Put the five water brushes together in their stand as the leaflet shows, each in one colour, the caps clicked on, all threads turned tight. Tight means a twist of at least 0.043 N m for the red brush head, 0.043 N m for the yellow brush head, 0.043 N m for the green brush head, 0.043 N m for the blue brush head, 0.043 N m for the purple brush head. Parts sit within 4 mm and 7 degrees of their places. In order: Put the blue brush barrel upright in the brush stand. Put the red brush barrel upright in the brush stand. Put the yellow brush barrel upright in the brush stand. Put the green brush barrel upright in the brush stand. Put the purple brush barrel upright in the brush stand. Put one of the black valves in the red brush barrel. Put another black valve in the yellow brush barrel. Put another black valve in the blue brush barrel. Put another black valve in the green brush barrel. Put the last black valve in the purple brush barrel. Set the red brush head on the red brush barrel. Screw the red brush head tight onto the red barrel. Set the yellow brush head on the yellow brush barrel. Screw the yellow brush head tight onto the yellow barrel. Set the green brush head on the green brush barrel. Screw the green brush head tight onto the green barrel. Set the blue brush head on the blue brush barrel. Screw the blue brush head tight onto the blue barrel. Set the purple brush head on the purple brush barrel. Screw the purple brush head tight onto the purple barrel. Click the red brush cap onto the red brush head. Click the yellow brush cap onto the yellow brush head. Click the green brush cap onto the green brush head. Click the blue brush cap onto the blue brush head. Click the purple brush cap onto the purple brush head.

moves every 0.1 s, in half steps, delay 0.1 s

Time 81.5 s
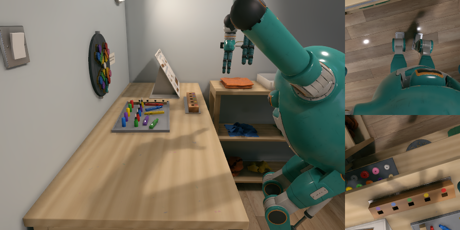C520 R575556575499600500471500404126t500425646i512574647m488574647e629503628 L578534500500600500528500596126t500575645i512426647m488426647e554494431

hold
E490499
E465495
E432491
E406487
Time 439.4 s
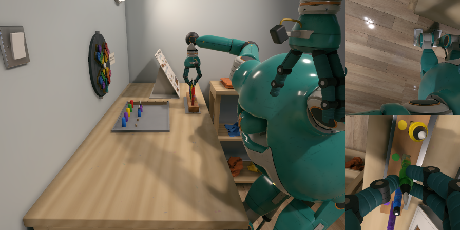C520 R530578584502600501403502475006t500489645i512512646m488513647e601533573 L562534358500600500474500597126t500575645i512426647m488426647e599513305

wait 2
Rt500505498i500497499m500495498
Rt500501500i500499500m500499500
Rt500499500i500502500m500501500
Rt500497500i500503500m500503500
Rt500496500i500504500m500504500
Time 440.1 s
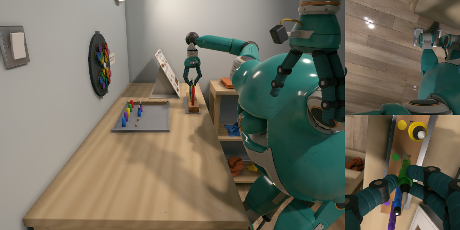C520 R530578584502600500403502475009t500487646i512513646m488513647e601533573 L562534358500600500474500597126t500575645i512426647m488426647e599513305

Rt500493500i500506500m500506500
hold
hold
Rm500501500
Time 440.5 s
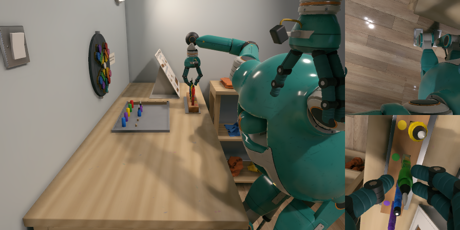C520 R530578584502600500403502475021t500481646i512518646m488519647e601533573 L562534358500600500474500597126t500575645i512426647m488426647e599513305

hold
R500498500500490500500
R500496500500470500500
R498492501500442500500
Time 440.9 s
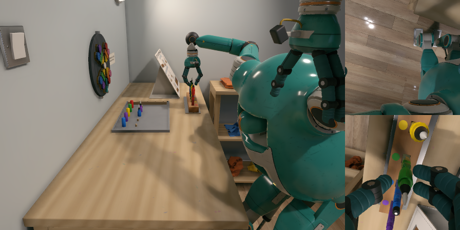C520 R530578584502600501405502469024t500479646i512520646m488520647e601533573 L562534358500600500474500597126t500575645i512426647m488426647e599513305

R498488501500414500500
R499490503499396498500
R499496503497390499500
R496498501497390499500
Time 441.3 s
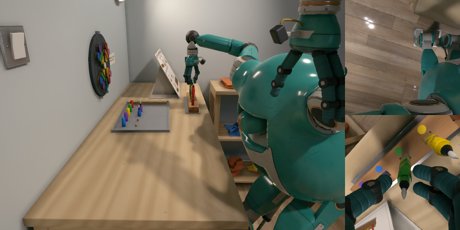C520 R529576585502600502444503417024t500479646i512520646m488520647e600535573 L562534358500600500474500597126t500575645i512426647m488426647e599513305

R498500501500390500500
R497500499500388500500
R497500499499388498500
R497500499499388498500
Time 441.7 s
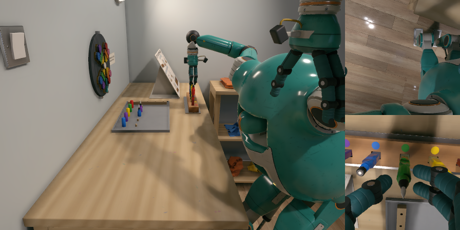C520 R529576585500600503522503403024t500479646i512520646m488520647e600539574 L562534358500600500474500597126t500575645i512426647m488426647e599513305

R498500501497388499500e504496499
R499500498497388499500
R499500498498390501500
R499500498498390501500
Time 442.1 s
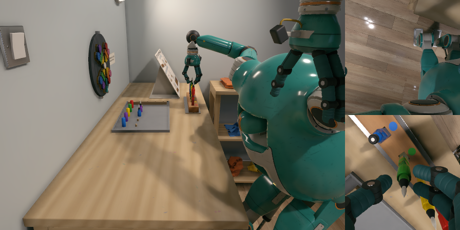C520 R528576584499600501587502451024t500479646i512520646m488520647e600540574 L562534358500600500474500597126t500575645i512426647m488426647e599513305

R499500498500388500500e498506501
R499500498500388500500e501484497
R501500497499390498500
R501498497497388499500
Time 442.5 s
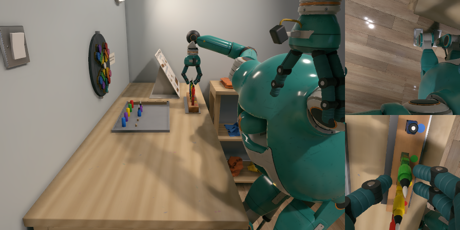C520 R528576584498600500595502530024t500479646i512520646m488520647e600540574 L562534358500600500474500597126t500575645i512426647m488426647e599513305

R501500497497388499500
R502500499498388501500e504490499
R502500499498390501500e508482497
R502500499499390498500
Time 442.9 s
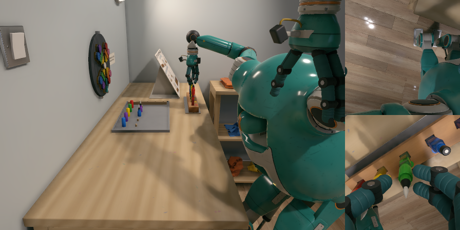C520 R529576584499600498542502591024t500479646i512520646m488520647e599541574 L562534358500600500475500597126t500575645i512426647m488426647e599513305

R502500499499388498500
R503500501497388499500e498500501
R503500501497388499500e501482497
R503504501498390501500
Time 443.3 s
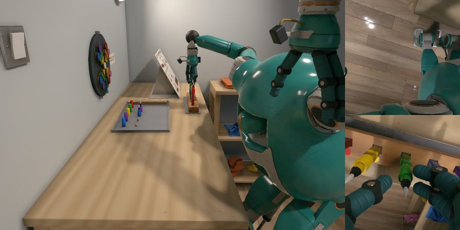C520 R529576584501600498462502592024t500479646i512520646m488520647e599540574 L562534358500600500474500597126t500575645i512426647m488426647e600513305

R501508502498388501500
R501512502500406500500
R501510502499438498500
R500506500499466498500
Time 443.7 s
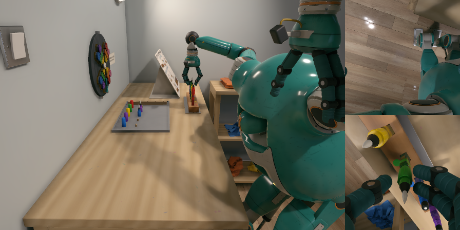C520 R529578584502600499410502543024t500479646i512520646m488520647e599541574 L562534358500600500474500597126t500575645i512426647m488426647e599513305

hold
R500500500
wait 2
Rt500506500i500496501m500494500
hold
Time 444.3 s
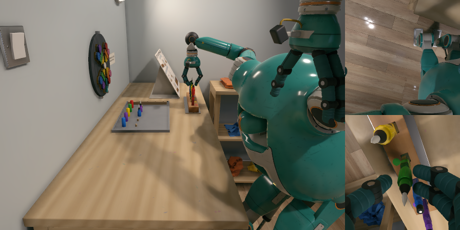C520 R529578584503600500406503534023t500479646i512520646m488520647e598542574 L562534358500600500474500597126t500575645i512426647m488426647e599513305

Rt500506500i500495500m500494500
Rt500506500i500494500m500494500
Rt500506500i500494500m500494500
Rt500500499i500494500m500499500
